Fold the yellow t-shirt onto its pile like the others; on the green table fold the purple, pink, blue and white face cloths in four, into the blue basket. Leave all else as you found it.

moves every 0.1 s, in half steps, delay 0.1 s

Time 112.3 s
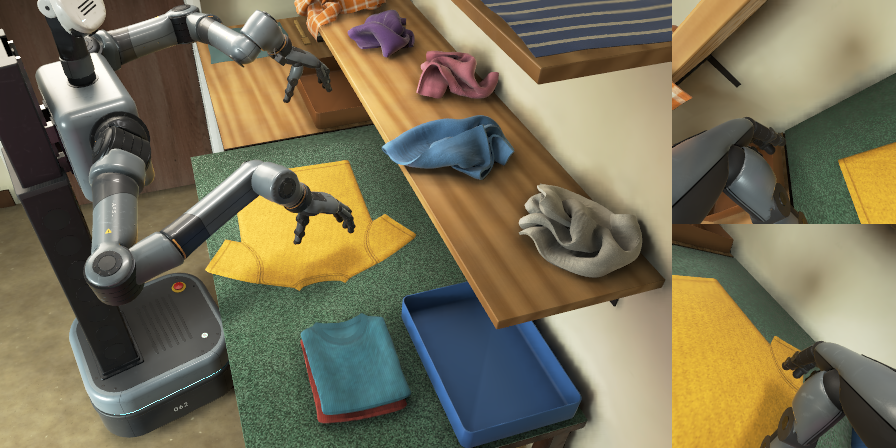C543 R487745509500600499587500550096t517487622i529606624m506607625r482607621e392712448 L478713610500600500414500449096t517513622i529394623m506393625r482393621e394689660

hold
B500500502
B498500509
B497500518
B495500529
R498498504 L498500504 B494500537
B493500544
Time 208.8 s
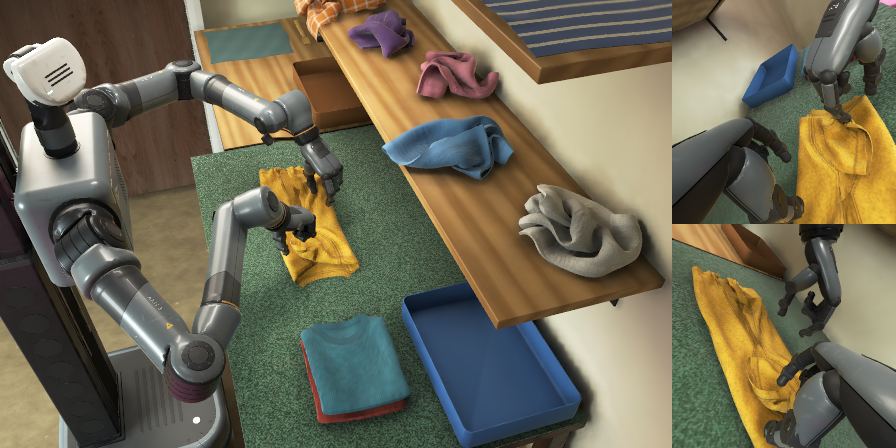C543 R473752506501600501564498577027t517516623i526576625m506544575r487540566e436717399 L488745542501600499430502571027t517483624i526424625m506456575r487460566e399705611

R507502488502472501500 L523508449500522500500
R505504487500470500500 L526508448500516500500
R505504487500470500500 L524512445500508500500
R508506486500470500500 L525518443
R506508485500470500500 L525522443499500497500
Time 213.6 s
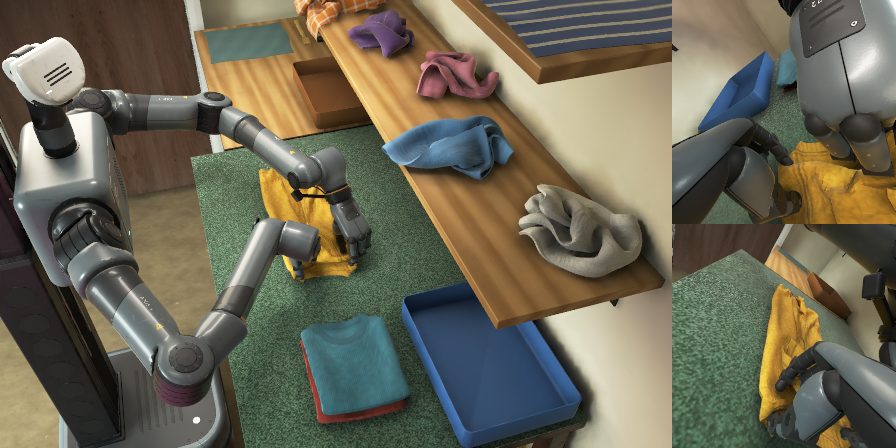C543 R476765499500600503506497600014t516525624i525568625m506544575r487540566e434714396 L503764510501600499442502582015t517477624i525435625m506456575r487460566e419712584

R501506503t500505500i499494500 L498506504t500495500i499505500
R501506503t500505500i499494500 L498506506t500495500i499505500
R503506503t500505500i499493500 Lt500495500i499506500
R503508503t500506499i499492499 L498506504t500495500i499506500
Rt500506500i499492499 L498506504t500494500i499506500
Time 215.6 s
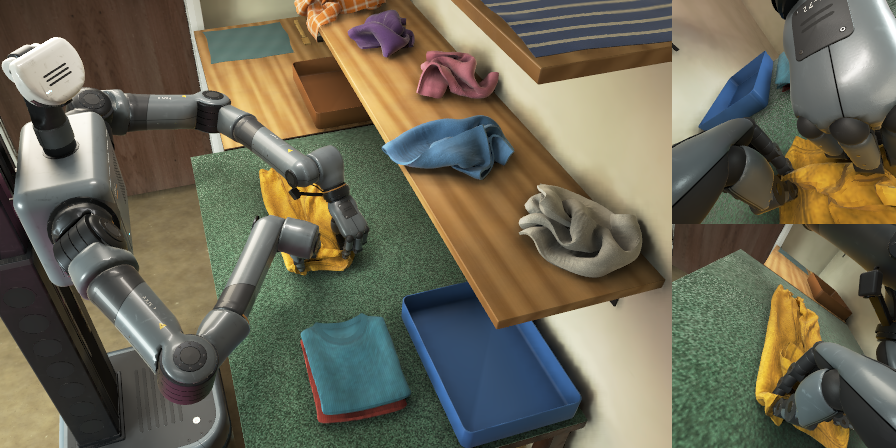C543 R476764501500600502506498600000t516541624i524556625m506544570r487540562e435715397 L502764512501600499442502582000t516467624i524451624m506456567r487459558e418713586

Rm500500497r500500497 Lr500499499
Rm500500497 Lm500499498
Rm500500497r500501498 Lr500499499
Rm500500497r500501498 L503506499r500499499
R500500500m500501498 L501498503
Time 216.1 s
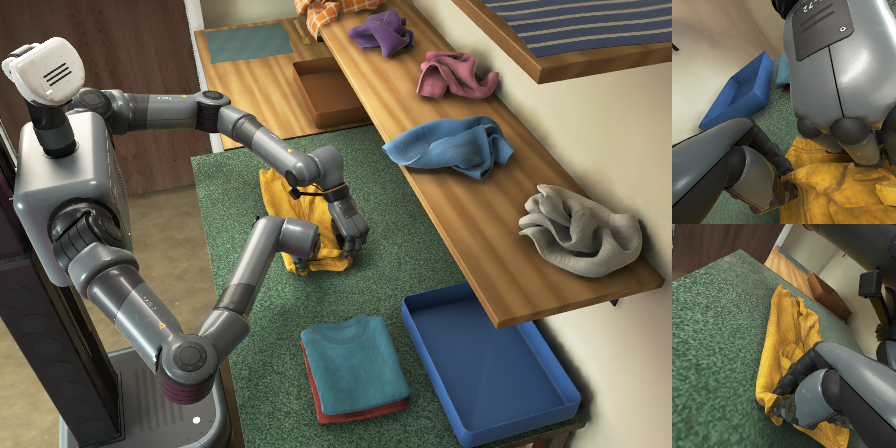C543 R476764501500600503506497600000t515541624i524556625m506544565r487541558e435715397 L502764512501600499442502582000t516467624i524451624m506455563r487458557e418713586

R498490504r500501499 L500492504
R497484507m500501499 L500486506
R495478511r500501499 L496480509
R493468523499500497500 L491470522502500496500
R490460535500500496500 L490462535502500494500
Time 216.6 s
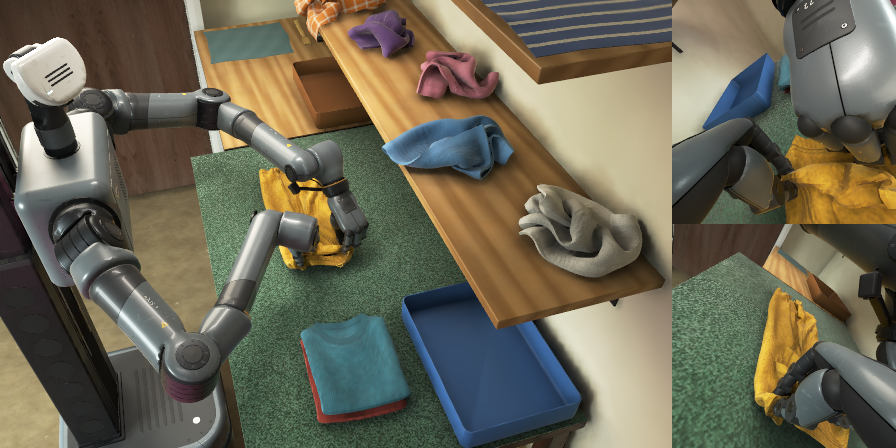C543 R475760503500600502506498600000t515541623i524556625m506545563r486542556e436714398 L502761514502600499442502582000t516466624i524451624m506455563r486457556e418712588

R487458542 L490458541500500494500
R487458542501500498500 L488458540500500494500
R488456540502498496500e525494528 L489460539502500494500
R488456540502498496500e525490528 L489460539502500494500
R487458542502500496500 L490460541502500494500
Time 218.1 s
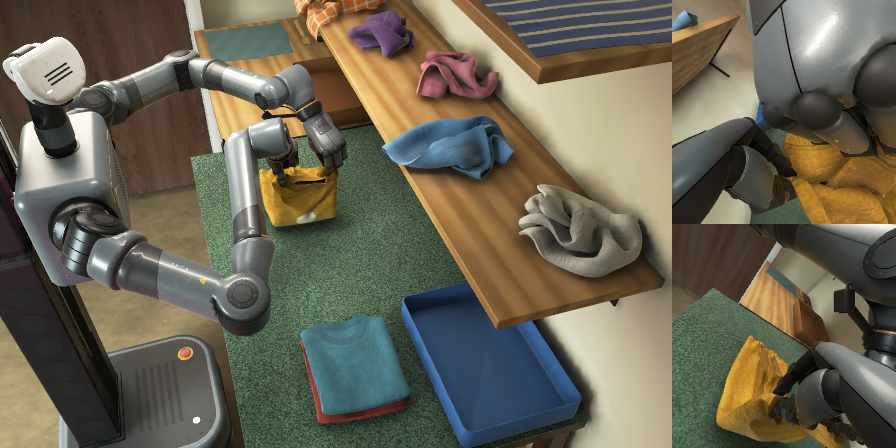C543 R466726537508600504505495600000t515541623i524556625m506545563r486542556e455708425 L493728546520598504444508582000t516466624i524451624m506455563r486457556e399698613

R494488526 L493488523
R497492514 L496492516
hold
hold
R501500498
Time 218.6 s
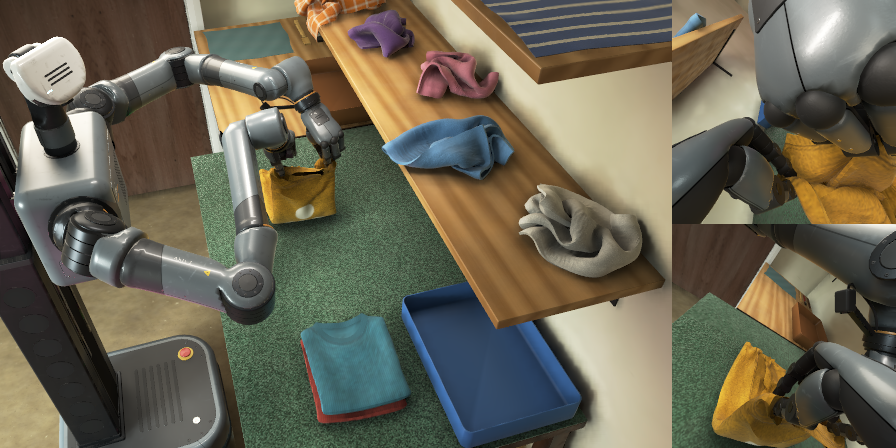C543 R465724541508600504505495600000t515541623i524556625m506545563r486542556e457707431 L492726550519598504444508582000t516466624i524451624m506455563r486457556e396697615

hold
R498500506 L498502504
R494504519 L494504519
R490512535 L490508535
R488522540 L490518539
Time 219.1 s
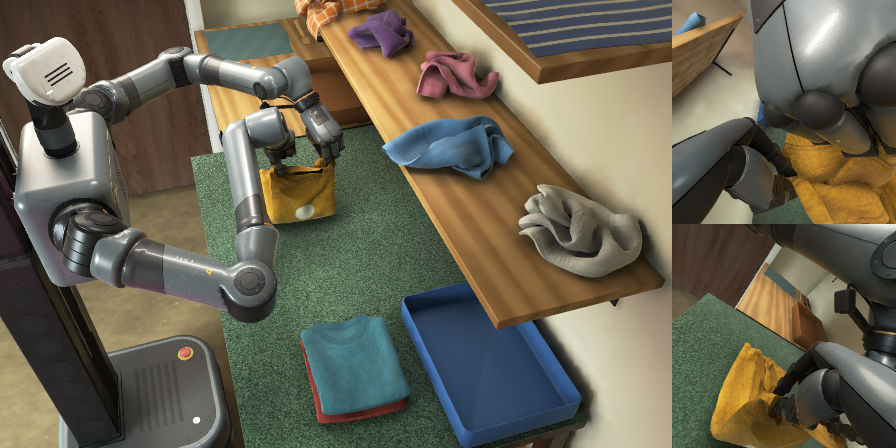C543 R464725543508600504505495600000t515541623i524556625m506545563r486542556e457707432 L491726553519598504444508582000t516466624i524451624m506455563r486457556e395697615

R489528537499500502500 L494530536499500502500
R491532533 L495534535498500504500
R491536533 L493534532498500506500
R491536533499500502500 L493532532
R493534534 L493532534500500504500
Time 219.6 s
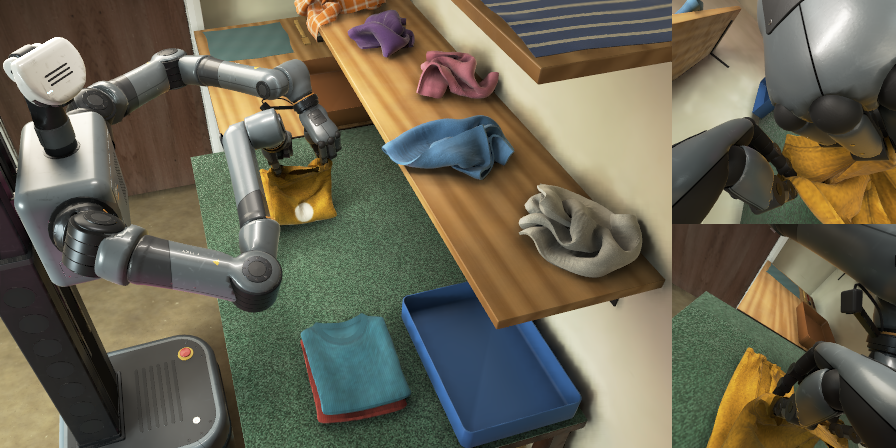C543 R461734554507600504505496600000t515541623i524556625m506545563r486542556e458711441 L489735563516599503443507582000t516466624i524451624m506455563r486457556e390700618

R490532535 L493532534500500504500
R490534535501500503500 L493532532498500504500
R491534533 L493532534498500504500
R491534533 L493532534500500504500e487502505
R491534533500500500500 L493534534e487502505
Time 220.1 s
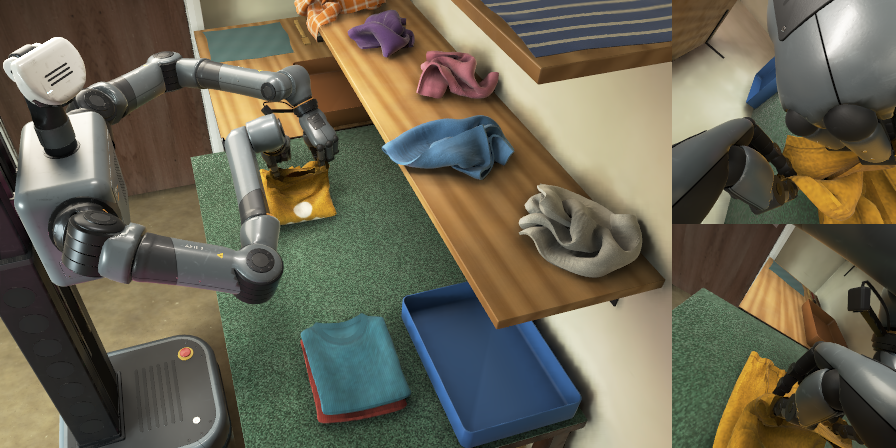C543 R459743563505600503505497600000t515541623i524556625m506545563r486542556e458715449 L487744572513599502443506582000t516466624i524451624m506455563r486457556e386702620

R491534533499500502500 L493534534498500504500
R492532536 L493534532
R491532533 L493530532498500504500
R493526527499500502500 L493524527500500504500
R493518523500500504500 L495516524500500504500
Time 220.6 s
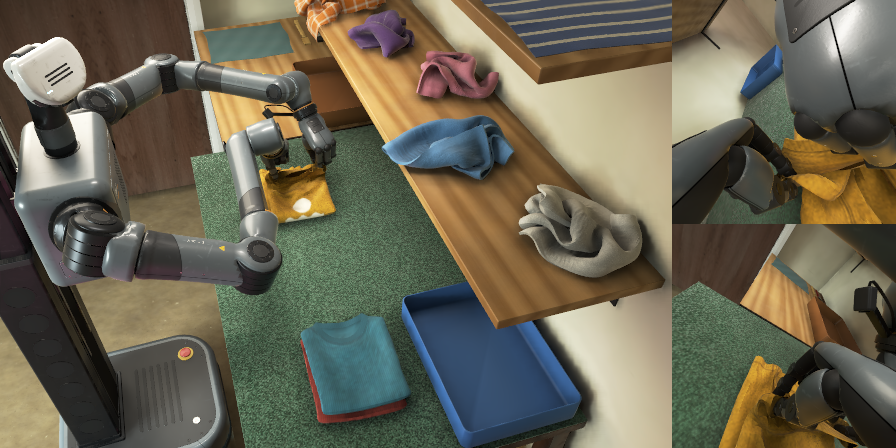C543 R456752572504600502505498600000t515541623i524556625m506545563r486542556e456718458 L485753581509600501443505582000t516466624i524451624m506455563r486457556e383704621

R494514521 L495514522498500504500
R494514521499500502500 L495512522498498504500
R494514521499500502500 L495512522500500504500
R494514521499500502500 L496512520500500504500
R497508512 L498508510498500504500
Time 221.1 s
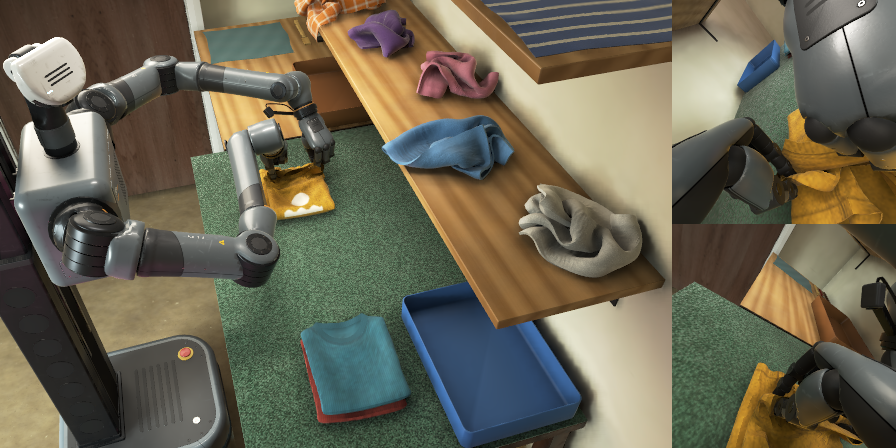C543 R455757579501600502505498600000t515541623i524556625m506545563r486542556e454720464 L483757588505600500443503582000t516466624i524451624m506455563r486457556e382705621

hold
R500498500502500501500 L500498500
L500498500
hold
hold
hold
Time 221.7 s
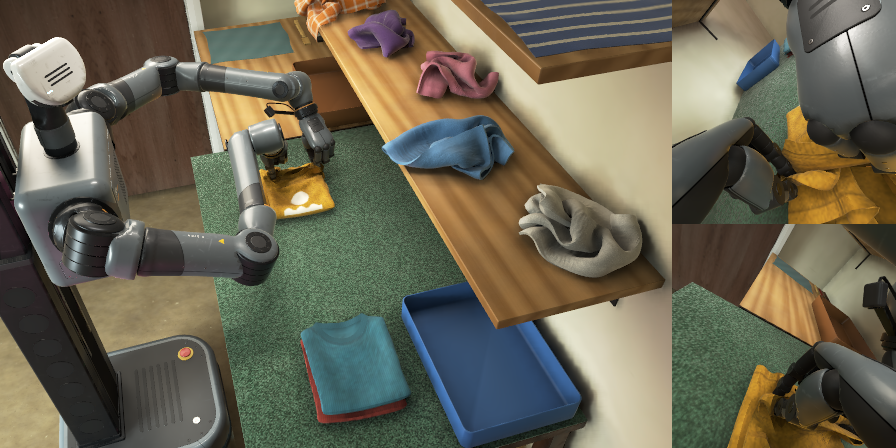C543 R454757580500600502505498600000t515541623i524556625m506545563r486542556e454720466 L483757588504600499443503582000t516466624i524451624m506455563r486457556e382706621

hold
R498500499
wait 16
R498504506 L498502506499500502500
R494508510 L498506510
R492508514 L499508513498500504500
R493508512 L497506512498500504500
R495506507
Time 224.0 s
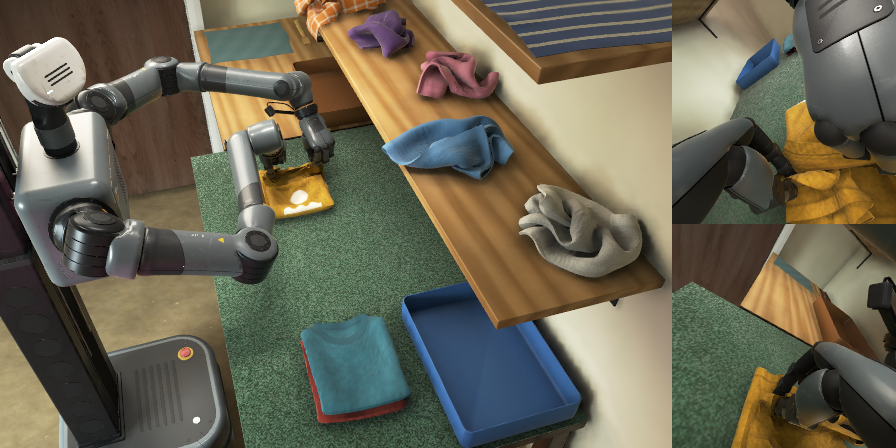C543 R453759582500600502505498600000t515541623i524556625m506545563r486542556e453720467 L483758590502600499443502582000t516466624i524451624m506455563r486457556e383706620

L499502502501500503500
hold
hold
hold
hold
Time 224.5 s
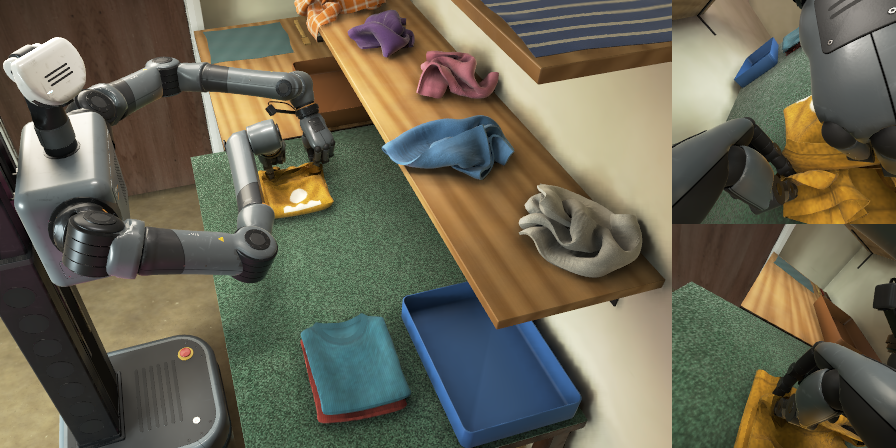C543 R453759582500600502505498600000t515541623i524556625m506545563r486542556e453721468 L483759591501600499443501582000t516466624i524451624m506455563r486457556e383706620

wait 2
R498500504t503510497i499491496m500500501r500500501 L498500504t502488497i499509497m500500501
R499502508t502499499i500499498m500499504r500499504 L497500507t501497499i500498500m500501504r500501503
R498502510t502485501i501511500m500500507r500498508 L498502510t501508500i502483502m500500507r500503507
R498502510t502479500i502516500m500499509r500500507 L498502510t501514500i502477501m500501509r500501506
R499502508t502479500i502517500m500499508r500500506 L497502507t500515500i502477500m500500506r500501506
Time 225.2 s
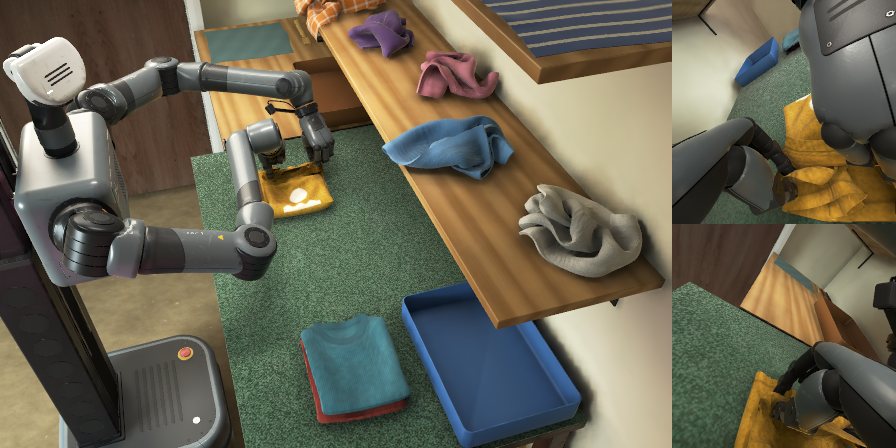C543 R452760584500600502505498600002t516534624i525561625m506544568r487541562e452721470 L482759593501600499443502582003t517469624i524443625m506456568r487460561e383706620

R500502506t501488499i501509500r500499504e501492507 L497502507t500509500i501487499m500501505r500500505
R497500507t500496500i500503500m500500502 L497500507t500503500i501494499
R499500508i500499500 L497500507m500500502
R499502508 L497502507
R498502510 L499502508
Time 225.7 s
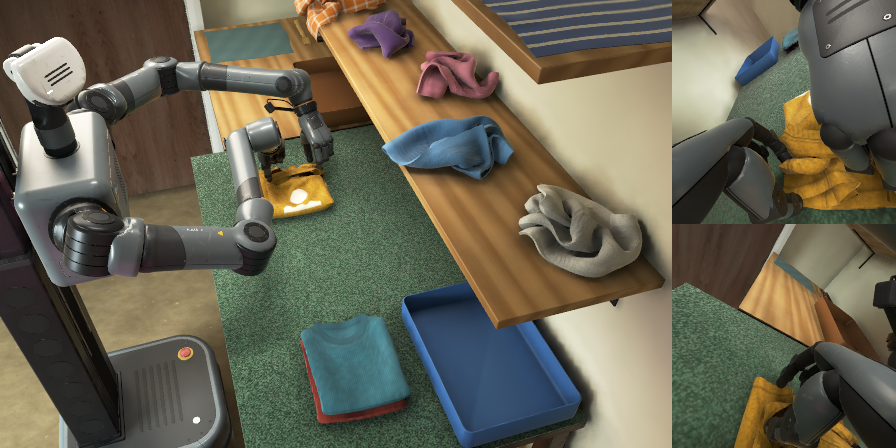C543 R452760586500600502505498600023t517519624i526573625m506544575r487540567e452720472 L481759595501600499443501582023t517481624i526425624m506456575r487460567e382706621

R497500514 L497500514i500501501
R497500518 L492500519i500502501
R496500520 L491500522
R494500521 L491500522
R494500521 L493500523
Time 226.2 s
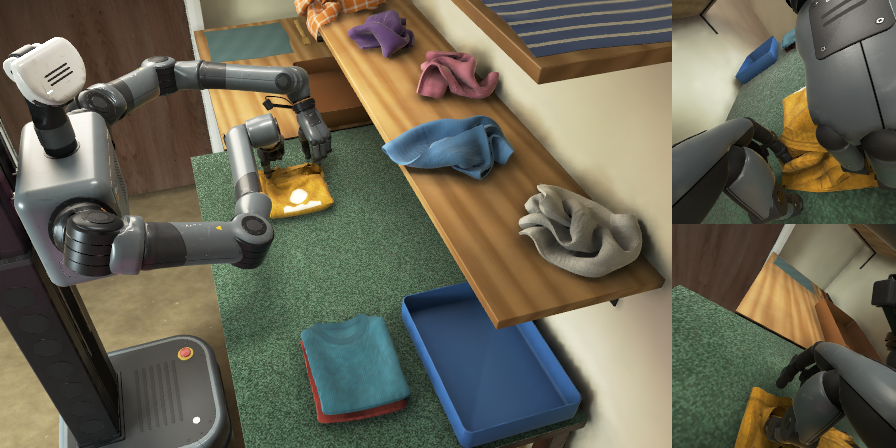C543 R451760591500600502505498600022t517519624i526573625m506544575r487540567e451719476 L480760599501600499443502582023t517480624i526427625m506456575r487460567e381706621

R494500521 L493500523e494490504
R496498520 L491500522
R496498520t500501500 L491498522
R495500522 L491498522
R494498521 L494498521
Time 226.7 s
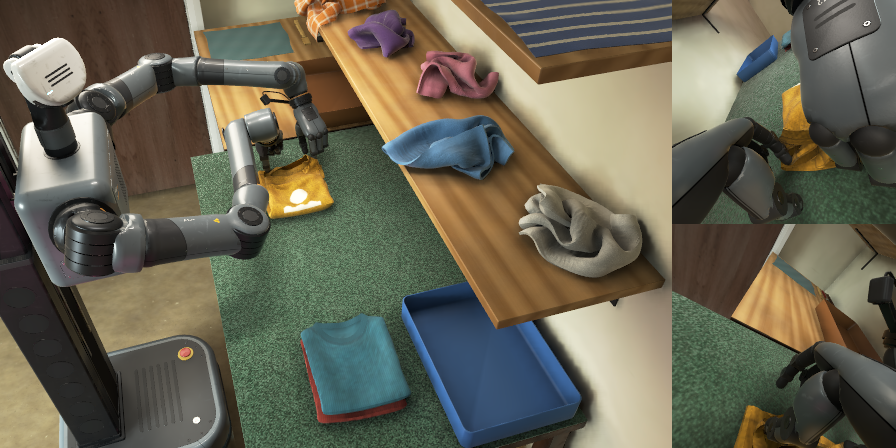C543 R450760597500600502505498600022t517520624i526573625m506544575r487540567e449718482 L477759606501600499443502582022t517480624i526427625m506456575r487460567e378705622

R495484511 L493486517
R496468505 L493472512
R496462500 L493464508
R496462500 L493462508
R495462502 L494464510
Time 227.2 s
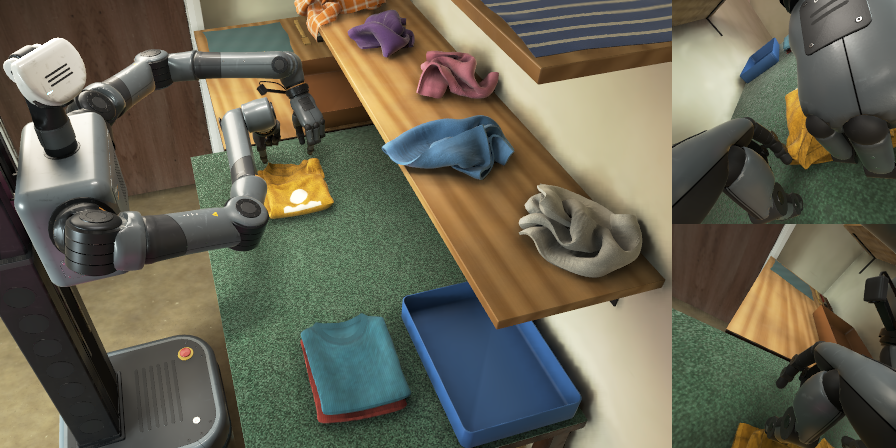C543 R448754599500600502505498600022t517520624i526573625m506544575r487540567e448715485 L475753610501600499443502582022t517480624i526427625m506456575r487460567e377703623

R495464502 L494468510
R497478501 L496480505
hold
R500500500 L500500500
hold
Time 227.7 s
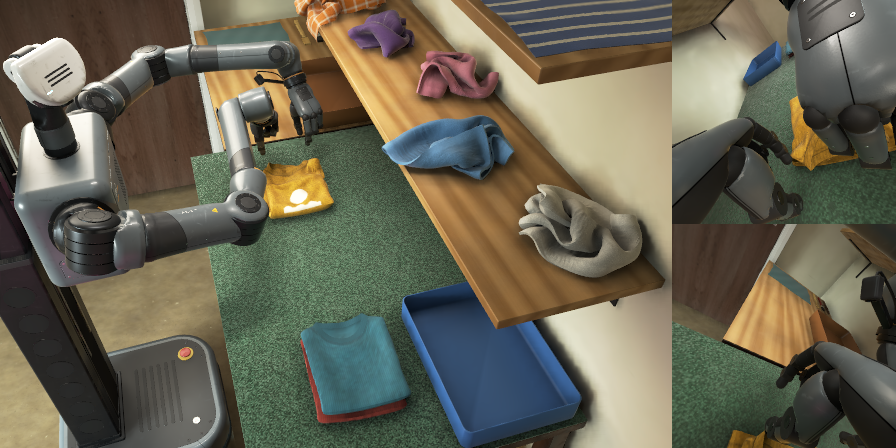C543 R448748600500600502505498600022t517520624i526573625m506544575r487540567e448712486 L474748611501600499443502582022t517480624i526427625m506456575r487460567e375700624

hold
R499500497t500499500i500501500 L500498496t500499500
R502498484t499497500i500503500 L503498482t500503500i500497500
R510496465 L510496465502500501500
R514494443502500501500t500497500e525508443 L514494443504500502500
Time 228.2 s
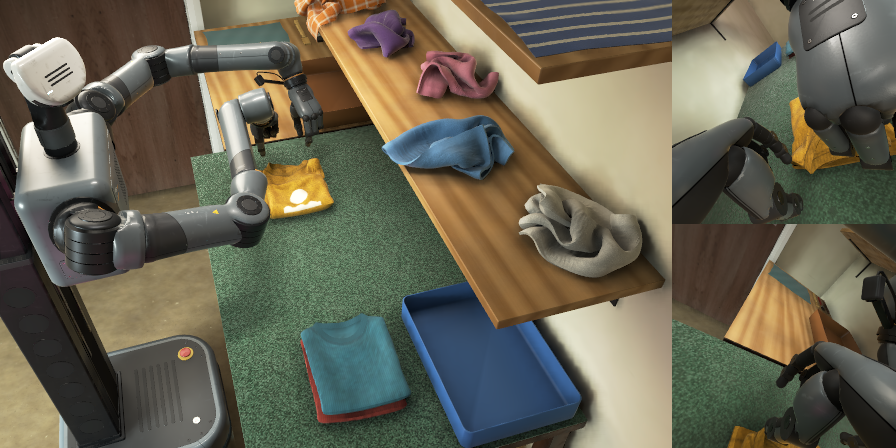C543 R448748598500600502505498600024t517519624i526574625m506544575r487540567e449713484 L475748609501600499443501582024t517481624i526426625m506456575r487460567e376700624

R517494427504500500500 L519494426506500502500
R518496419506500500500 L521496418506500502500e527496492
R519498417 L520498413503500503500
R520502420502500501500 L521498416503500503500
R520504420502500501500 L523502417
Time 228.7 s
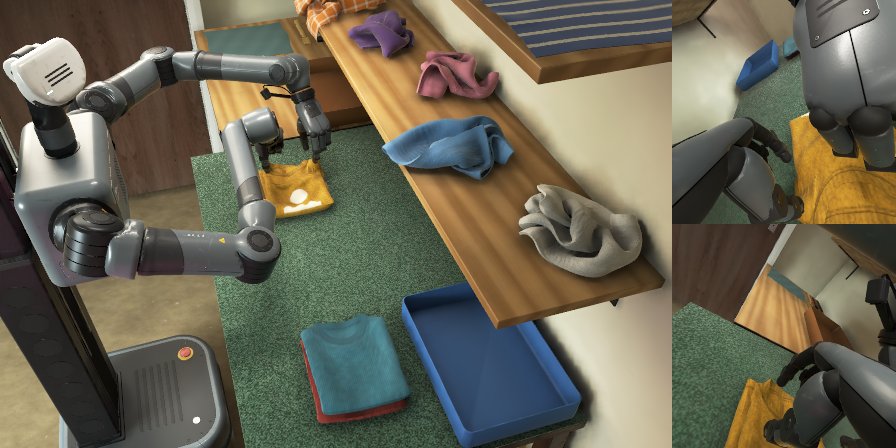C543 R453747577500600506506494600027t517517624i526576625m506544575r487540567e455717464 L480747588498600503443496582027t517483624i526424625m506456575r487460567e382700622

R522506420 L523506417
R522510420 L521510416
R521516422 L520514420e534510479
R519518428 L519516426e534504479
R514514443 L515516441e530510480
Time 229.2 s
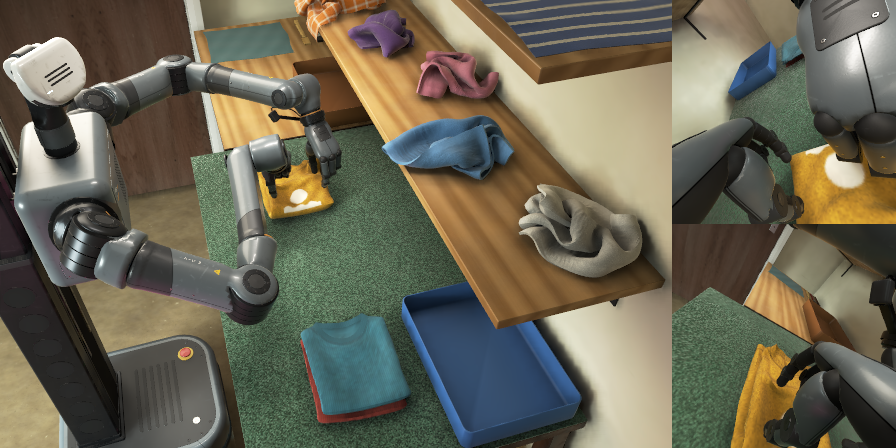C543 R459750555500600507506493600027t517517624i526576625m506544575r487540567e455721442 L487749565497600503443496582027t517483624i526424625m506456575r487460567e392703616

R510512461 L512512460e521508485
R506508481 L506506481e509504493
hold
R500498500
hold
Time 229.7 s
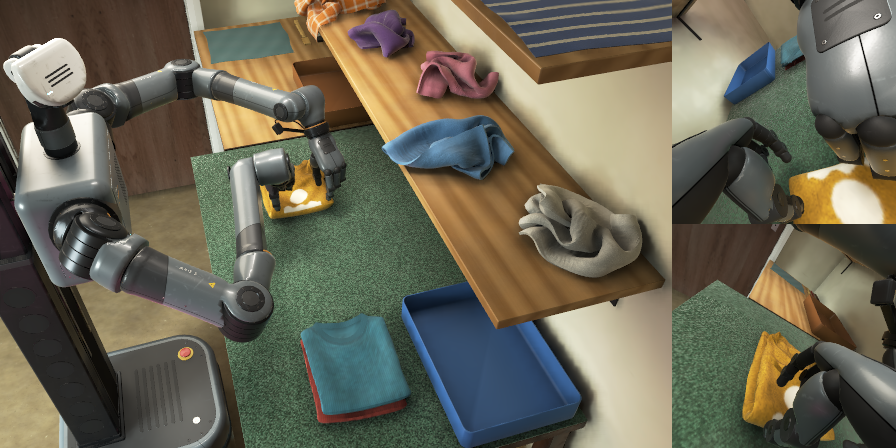C543 R461752548500600507506493600027t517516624i526576625m506544575r487540567e453721433 L489752558497600503443496582027t517483624i526424625m506456575r487460567e397704613

hold
hold
R499500502
L499500502 B500500499
R499500502 L498500504 B500500497
R499500502500498500500 L498500504500498500500 B500500495
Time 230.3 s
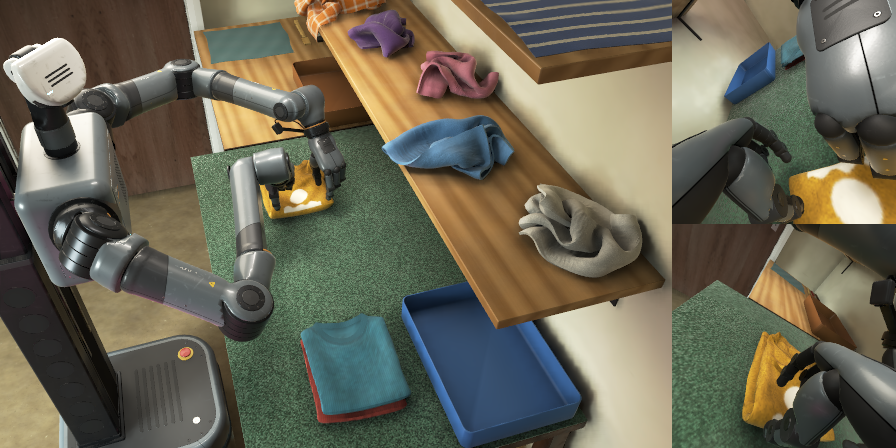C543 R461752548500600507506493600027t517516624i526576625m506544575r487540567e453721433 L489752558497600503443496582027t517483624i526424625m506456575r487460567e397704613

R498500504 L497500503 B500500493
R496500505 L496500505 B500500492
R495500507500498500500 L496500509500498500500 B500500491
R494498510 L494500515 B500500490
R494500515500496500500 L493500517500496500500 B500500489
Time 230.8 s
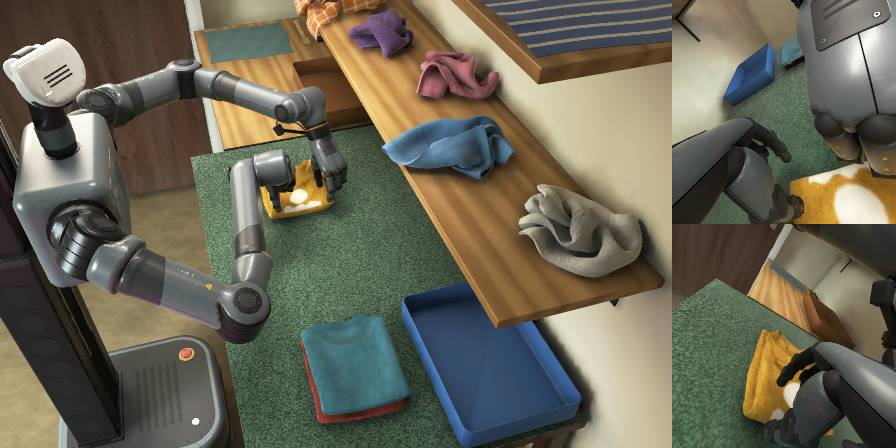C543 R461752546500600507507493600027t517516624i526576625m506544575r487540567e452721432 L490752556497600503444496582027t517483624i526424625m506456575r487460567e399704613

R493500517500496500500 L491498518500496500500 B500500488
R491500516500496500500 L489498521500496500500 B500500487
R489500517500496500500 L488500523500494500500 B500500486
R490500520500494500500 L489502526500494500500 B500500485
R492500520500494500500 L489500526500496500500 B500500483
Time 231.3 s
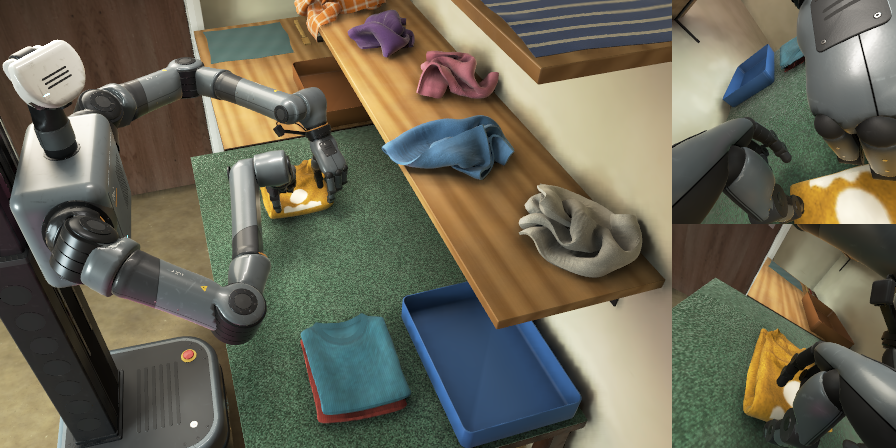C543 R461752546500600507508493599027t517516624i526576625m506544575r487540567e450721431 L490752555498600503444496583027t517483624i526424625m506456575r487460567e400704614

R489500521500494500500 L489500528500494500500 B500500482
R488500523500494500500 L486500529500494500500 B500500481
R487498527500494500500 L484500534502494501500 B500500481
R486498529500492500500 L483500536500492500500 B500500480
R486500529501492498500 L484500539500492500500 B500500479
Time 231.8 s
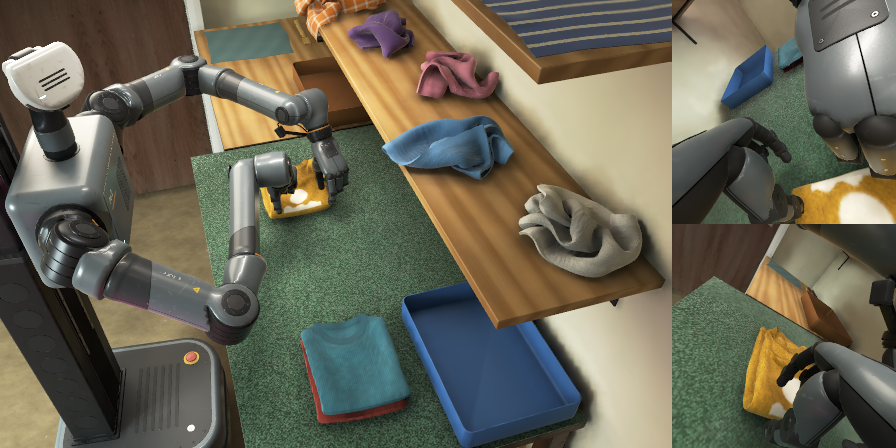C543 R462751545500600506509494599027t517516624i526576625m506544575r487540567e447721431 L491752554498600504445496583027t517483624i526424625m506456575r487460567e402703614

R486502529501492498500e507494526 L484498539500492500500 B500500479
R485500531502492501500e507492526 L482500538500492500500 B500500478
R485498533502492501500 L482500540500492500500 B500500477
R482500534500492500500 L481500542499492502500 B500500476
R484500534500490500500 L482500544499490502500 B500500477
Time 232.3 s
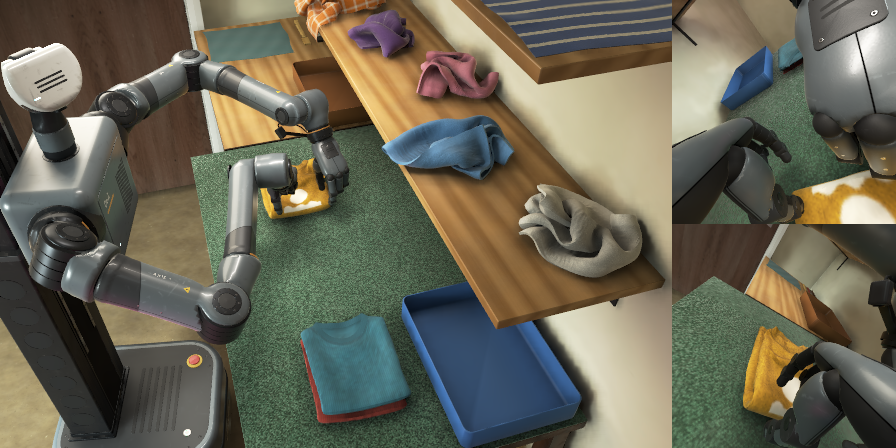C543 R462752544501600507509493599027t517516624i526576625m506544575r487540567e444720430 L491752553498600503446496584027t517483624i526424625m506456575r487460567e403700616

R484500534500490500500 L481502546502490501500 B500500477
R483500536500490500500 L479500546500490500500e462474519 B500500476
R481498536500490500500 L480498544500490500500 B500500475
R484500534500492500500 L481498546500490500500 B500500475
R484500534500492500500 L479500546500492500500 B500500476
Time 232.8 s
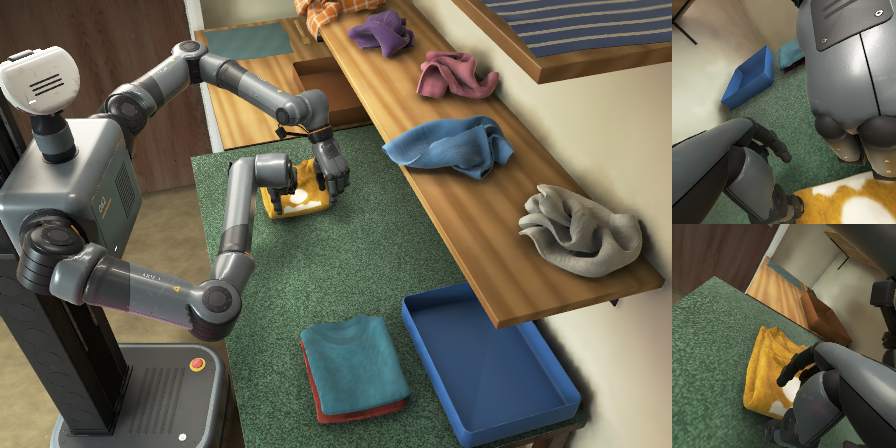C543 R462752544500600507509493599027t517516624i526576625m506544575r487540567e439719431 L491751553498600504445496584027t517483624i526424625m506456575r487460567e404694616

R482500538500490500500 L480500548500492500500 B500500476
R482500538500490500500 L479502547499490502500 B500500476
R483498536501490498500 L479500546500490500500 B500500476
R481498536501490498500 L479500546502490501500 B500500476
R481500536502490501500 L479500546502490501500 B500500477
